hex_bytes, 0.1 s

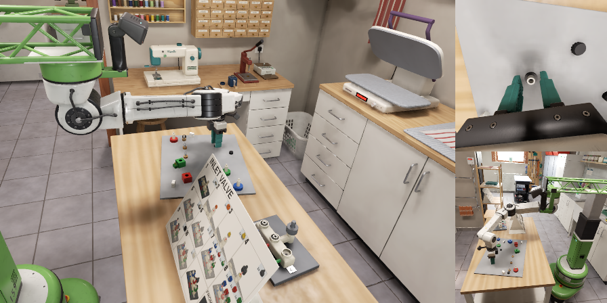R -2 739 1248, 0 100 -1, 44 -1 -90, 32. Base. Camera 769, 4 53 85, 100 -7 0

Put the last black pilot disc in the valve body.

805800806800800800FF7800800800
